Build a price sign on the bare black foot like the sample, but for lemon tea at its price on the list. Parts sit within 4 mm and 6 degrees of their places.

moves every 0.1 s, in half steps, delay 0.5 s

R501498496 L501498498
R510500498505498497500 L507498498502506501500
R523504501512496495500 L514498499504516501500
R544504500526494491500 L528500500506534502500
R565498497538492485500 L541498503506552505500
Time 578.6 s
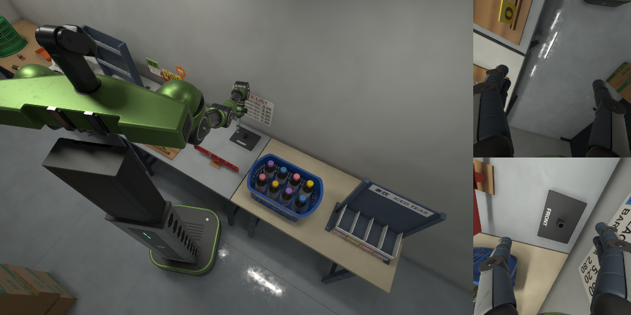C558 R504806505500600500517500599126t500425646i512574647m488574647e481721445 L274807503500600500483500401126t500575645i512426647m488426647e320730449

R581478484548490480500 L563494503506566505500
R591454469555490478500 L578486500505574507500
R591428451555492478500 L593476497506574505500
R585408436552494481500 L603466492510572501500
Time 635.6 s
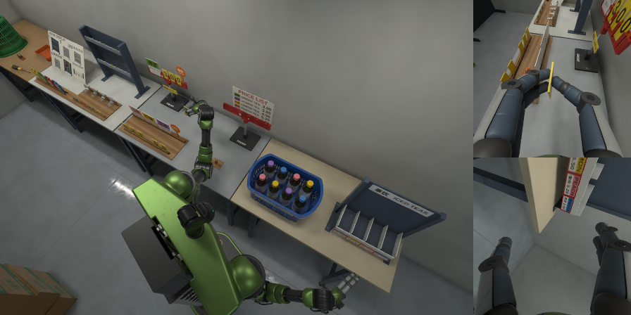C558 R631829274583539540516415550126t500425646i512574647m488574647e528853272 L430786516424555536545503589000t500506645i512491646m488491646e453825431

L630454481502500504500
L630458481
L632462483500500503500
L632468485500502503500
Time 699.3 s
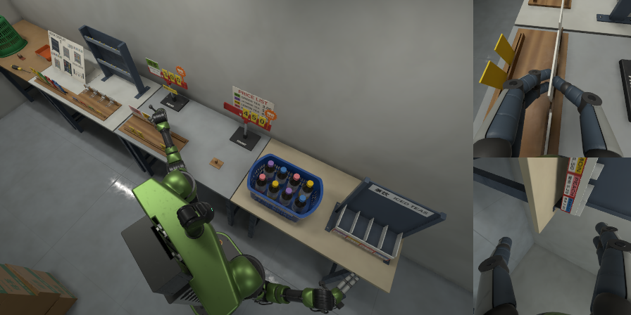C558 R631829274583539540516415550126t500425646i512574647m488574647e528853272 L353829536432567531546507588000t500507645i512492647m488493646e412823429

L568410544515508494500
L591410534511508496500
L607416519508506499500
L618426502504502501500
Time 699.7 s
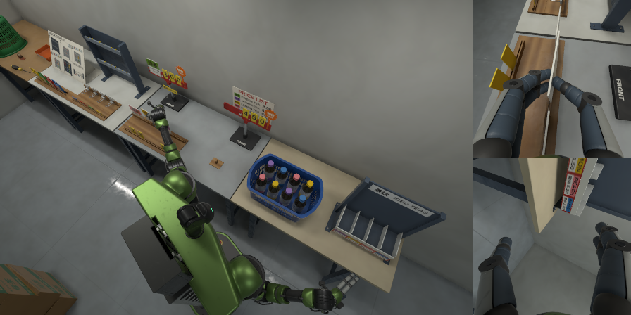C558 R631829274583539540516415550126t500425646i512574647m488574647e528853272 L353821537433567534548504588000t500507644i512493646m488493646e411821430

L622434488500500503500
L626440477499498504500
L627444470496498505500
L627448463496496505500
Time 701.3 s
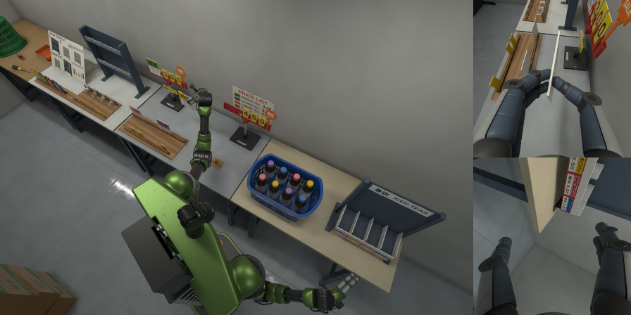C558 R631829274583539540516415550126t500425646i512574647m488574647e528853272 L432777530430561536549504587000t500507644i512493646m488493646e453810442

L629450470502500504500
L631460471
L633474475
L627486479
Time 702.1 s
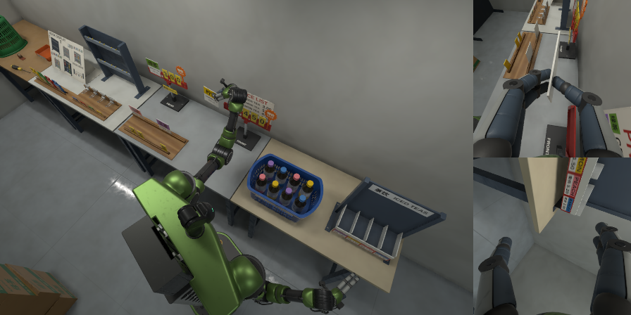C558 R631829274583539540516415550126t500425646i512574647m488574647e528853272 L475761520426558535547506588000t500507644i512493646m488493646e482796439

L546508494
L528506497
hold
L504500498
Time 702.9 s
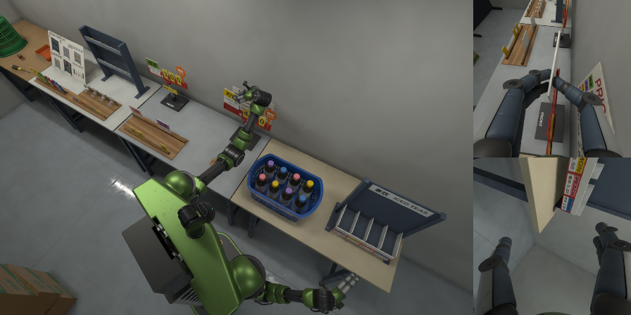C558 R631829274583539540516415550126t500425646i512574647m488574647e528853272 L500762516427558536547506588000t500507644i512493646m488493646e494790433

hold
L496500499
hold
L494500501
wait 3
L498500499
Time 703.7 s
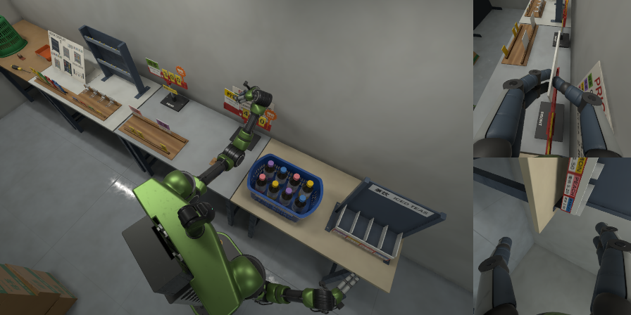C558 R631829274583539540516415550126t500425646i512574647m488574647e528853272 L501762516427558536548506588000t500507644i512493646m488493646e494790433

L502502501499498502500
L502506504499496504500
L502506507498494506500
L501508506
L500506503
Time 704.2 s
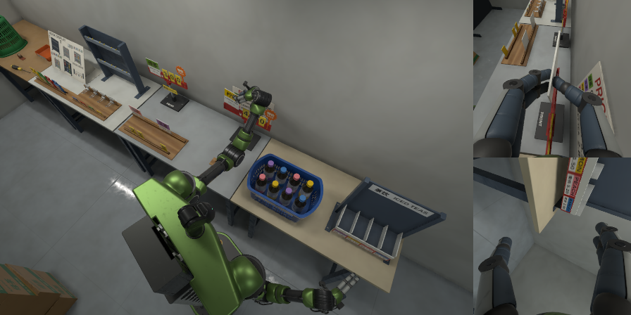C558 R631829274583539540516415550126t500425646i512574647m488574647e528853272 L500763517427558536548506588000t500507644i512493646m488493646e494790433

L502506504
L504504508
L504504508
L502506504
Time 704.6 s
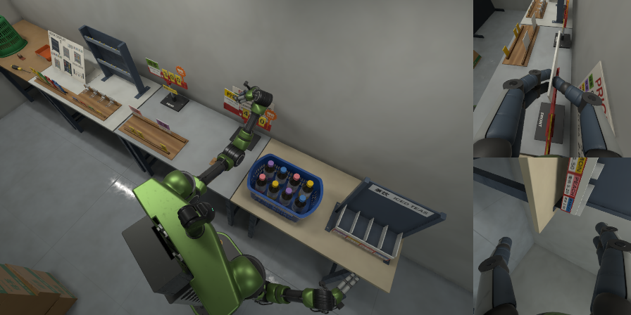C558 R631829274583539540516415550126t500425646i512574647m488574647e528853272 L501764518425556534545508589000t500507644i512493646m488493646e495789433

L501508498
L503510497
L504510495
L501512496
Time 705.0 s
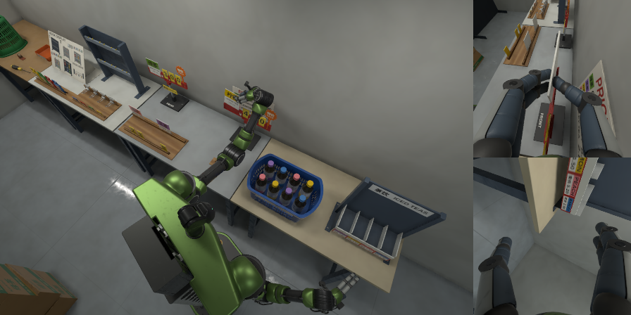C558 R631829274583539540516415550126t500425646i512574647m488574647e528853272 L502765519424556533545508589000t500507644i512493646m488493646e495788433

L497512497500500497500
L493510499498500496500
L489508501497500495500
L489508501495498493500
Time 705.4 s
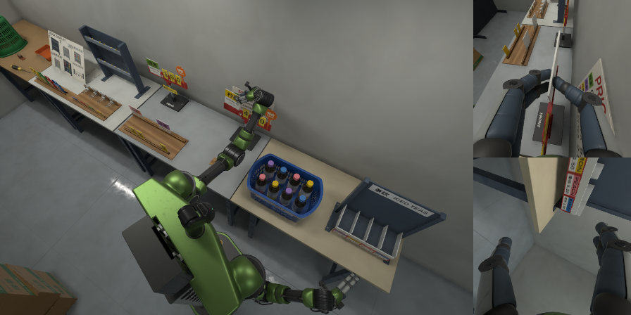C558 R631829274583539540516415550126t500425646i512574647m488574647e528853272 L502767519424556533545508589000t500507644i512493646m488493646e495789433

L489508501495498493500
L490510502495498493500
L490512502
L492512501498500496500
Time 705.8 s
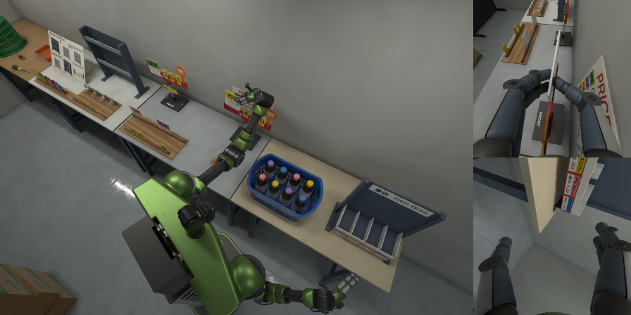C558 R631829274583539540516415550126t500425646i512574647m488574647e528853272 L502769519425557533545508589000t500507644i512493646m488493646e494790433

L494512501
L496512499
L497512497
L497512497
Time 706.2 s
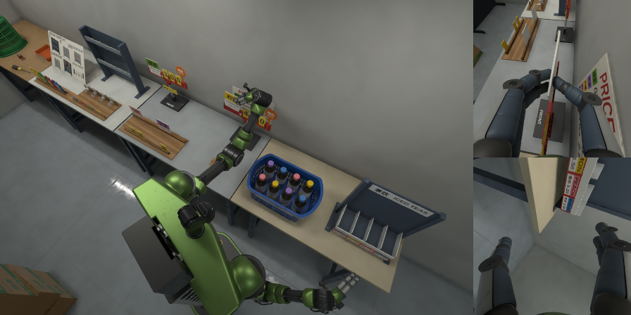C558 R631829274583539540516415550126t500425646i512574647m488574647e528853272 L501771519427561531545509589000t500507644i512493646m488493646e493790434

L498514499
L498514499
L498514499
L498512499
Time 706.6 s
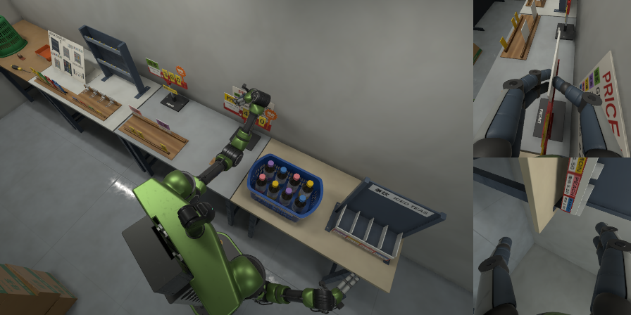C558 R631829274583539540516415550126t500425646i512574647m488574647e528853272 L500773520428562530545509589000t500507644i512493646m488493646e492792434

L497512500
L497512500t500483492i500518491
L497514500
L498498499
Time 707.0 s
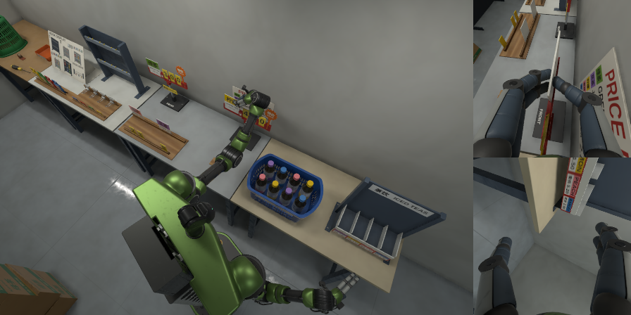C558 R631829274583539540516415550126t500425646i512574647m488574647e528853272 L500776520428562530545509589000t500507644i512493646m488493646e492794433

L501496498
hold
hold
hold
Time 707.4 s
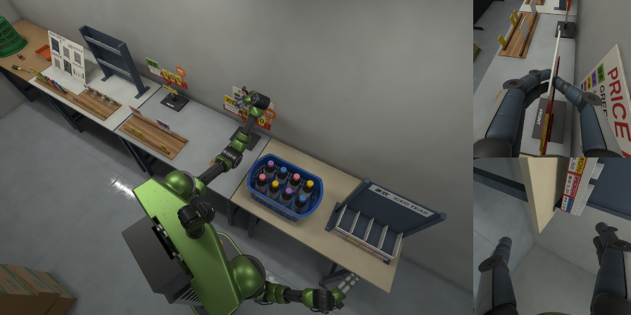C558 R631829273583539540516415550126t500425646i512574647m488574647e528853272 L500777520428562531545508589000t500507645i512493646m488493646e491795433

hold
hold
L488500505497500495500
L478500510493500489500
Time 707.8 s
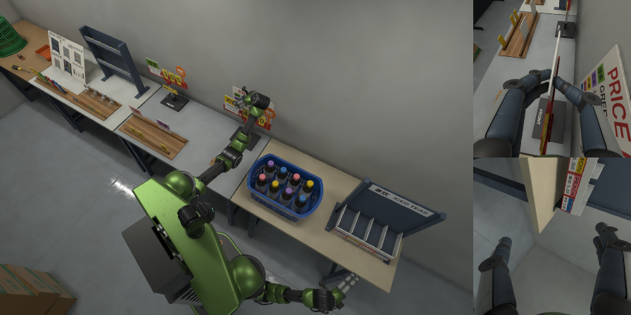C558 R631829274583539540516415550126t500425646i512574647m488574647e528853272 L500777520428562530545509589000t500507645i512493646m488493646e491794433

L473502514492498485500
L477504512493500486500
hold
L493502502498500496500
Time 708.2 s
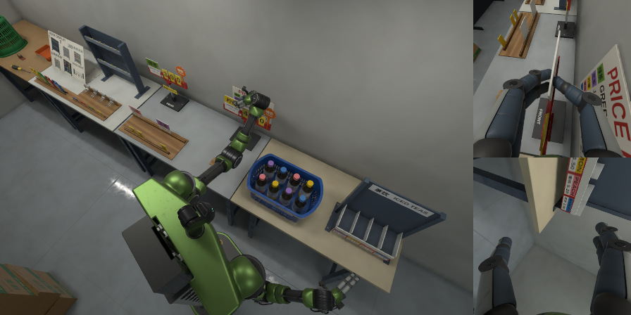C558 R631829274583539540516415550126t500425646i512574647m488574647e528853272 L500777520428562530545509589000t500507645i512493646m488493646e491794433

hold
hold
hold
hold
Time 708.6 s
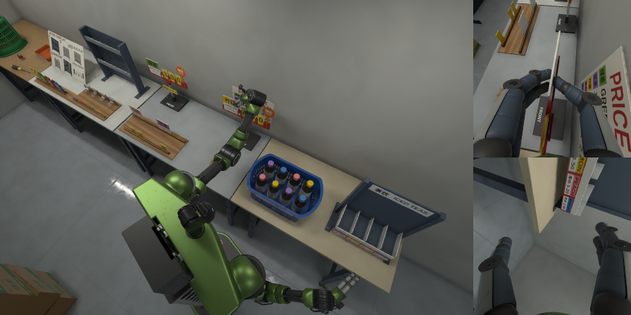C558 R631829274583539540516415550126t500425646i512574647m488574647e528853272 L496778522432568527545509589000t500507645i512493646m488493646e488793436

hold
L497498500502500501500
L498498499502500504500
L501496498503500505500
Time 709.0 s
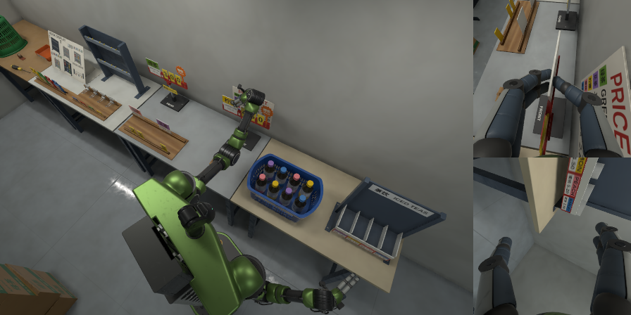C558 R631829273583539540516415550126t500425646i512574647m488574647e528853272 L496778522433569527545509589000t500507645i512493646m488493646e488793436

L503496497
L504496495502500504500
L505496494502500504500
L505496494503500505500
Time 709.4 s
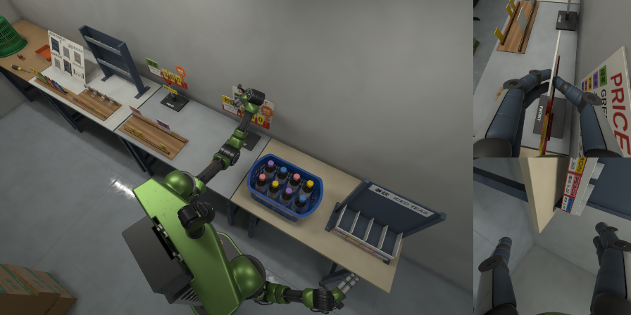C558 R631829273583539540516415550126t500425646i512574647m488574647e528853272 L496778522433569527545509589000t500507645i512493646m488493646e488793436

L505496494
hold
hold
hold
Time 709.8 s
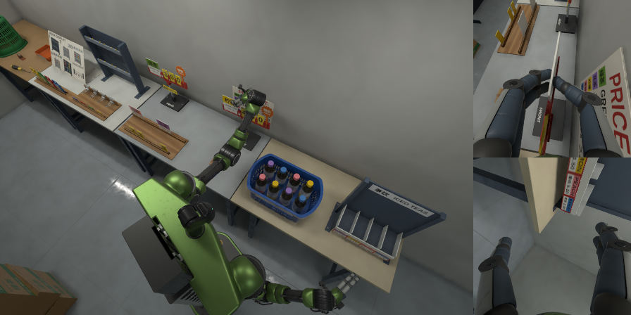C558 R631829274583539540516415550126t500425646i512574647m488574647e528853272 L497777522431567528545509589000t500507645i512493646m488493646e489793436

hold
hold
hold
hold
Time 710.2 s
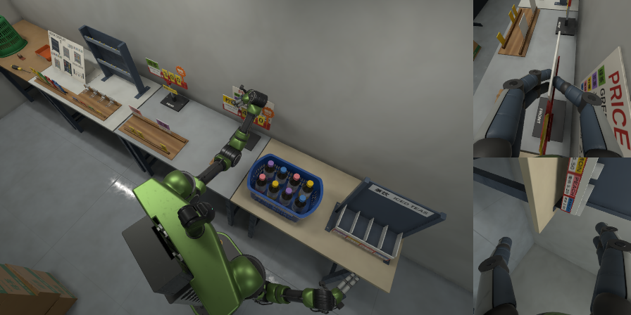C558 R631829274583539540516415550126t500425646i512574647m488574647e528853272 L498777521430565529545509589000t500507645i512493646m488493646e490793435

hold
Lt500488494i500513494m500511495
Lt500496499i500504499m500503499
Lt500501500i500499500m500499500
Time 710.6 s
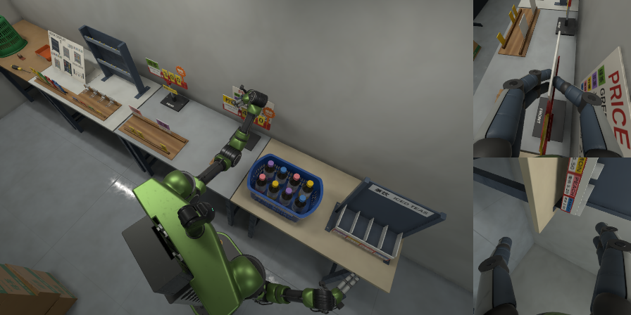C558 R631829274583539540516415550126t500425646i512574647m488574647e528853272 L498777521430565529545509589000t500507645i512493646m488493646e490793435

Lt500502500i500498500m500498500
Lt500503499i500497499m500497499
Lt500504500i500495500m500496500
Lt500512500i500489500m500489500
Lt500510501m500491501
Li500493500
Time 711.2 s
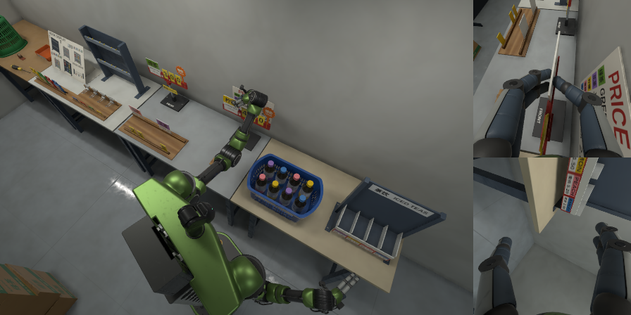C558 R631829274583539540516415550126t500425646i512574647m488574647e528853272 L498777521430565529545509589000t500509645i512492647m488492646e490793435

hold
Lm500498500
Lm500499500
hold
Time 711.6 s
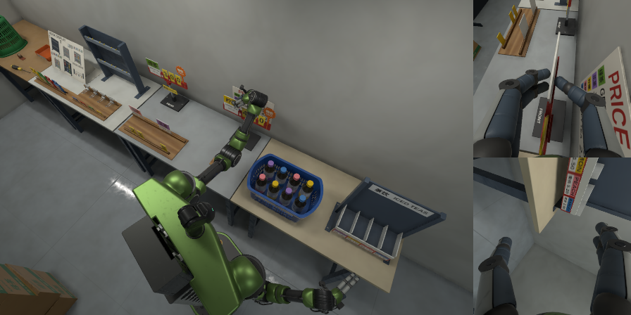C558 R631829274583539540516415550126t500425646i512574647m488574647e528853272 L498777521430565529545509589014t500516645i512485647m488485646e490793435

hold
hold
L498496499
L498490499
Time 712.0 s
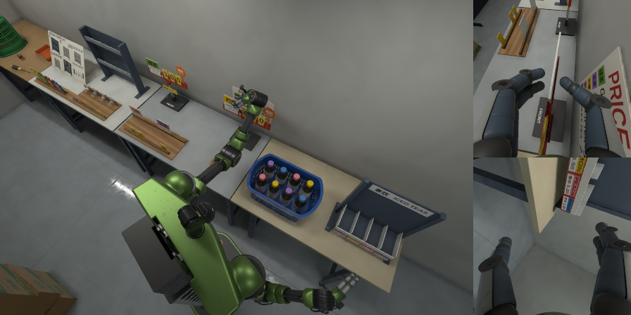C558 R631829274583539540516415550126t500425646i512574647m488574647e528853272 L498777521430565529545509589023t500521646i512480647m488481647e490793435

L498476499
L497460497
L495436496
L489418491501502498500
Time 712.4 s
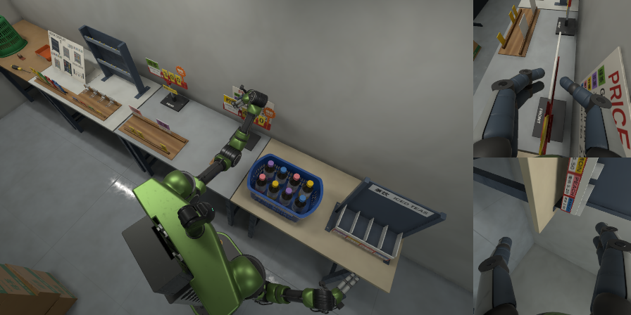C558 R631829274583539540516415550126t500425646i512574647m488574647e528853272 L498777521430565529545509589024t500521646i512480647m488480647e490793435

L475402479
L461402465
L451410456
L449426452
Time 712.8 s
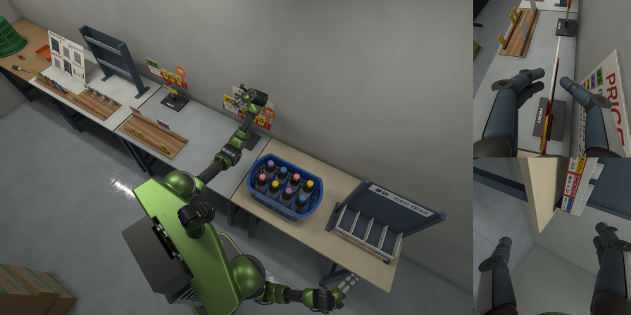C558 R631829274583539540516415550126t500425646i512574647m488574647e528853272 L498773521430565529545509589024t500521646i512480647m488480647e491789436

L453442456
L460456464499498502500
L468468473
L477478481
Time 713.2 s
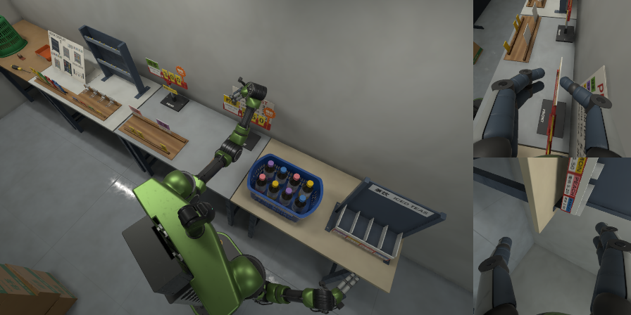C558 R631829274583539540516415550126t500425646i512574647m488574647e528853272 L494757517430565530546508589024t500521646i512480647m488480647e491783438

L486486488
hold
L497498497
hold
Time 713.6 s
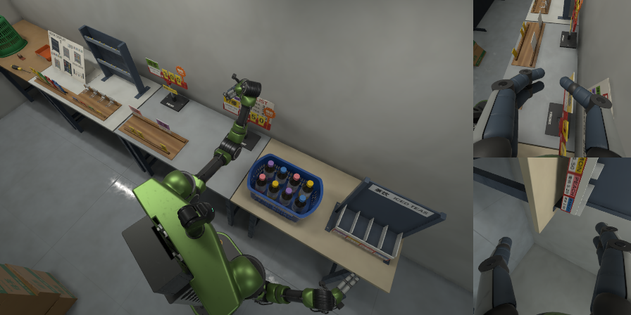C558 R631829274583539540516415550126t500425646i512574647m488574647e528853272 L487749511430565530546508589024t500521646i512480647m488480647e490782439

hold
hold
hold
hold
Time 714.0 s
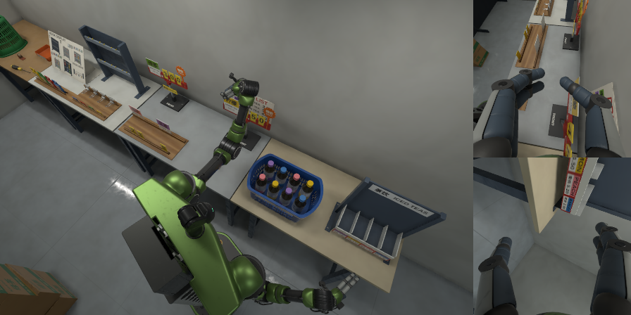C558 R631829274583539540516415550126t500425646i512574647m488574647e528853272 L484746509430565529545509589024t500521646i512480647m488480647e490781439

hold
hold
hold
hold
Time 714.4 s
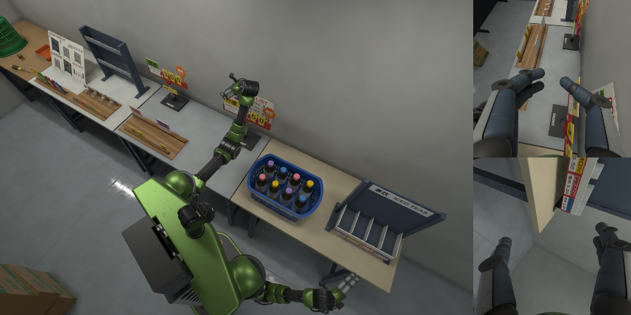C558 R631829274583539540516415550126t500425646i512574647m488574647e528853272 L484746509430565529545509589024t500521646i512480647m488480647e490781439

hold
hold
hold
hold
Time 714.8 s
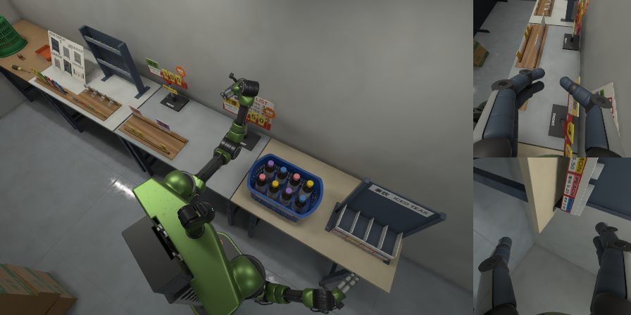C558 R631829274583539540516415550126t500425646i512574647m488574647e528853272 L484746509430565529545509589024t500521646i512480647m488480647e490781439

done
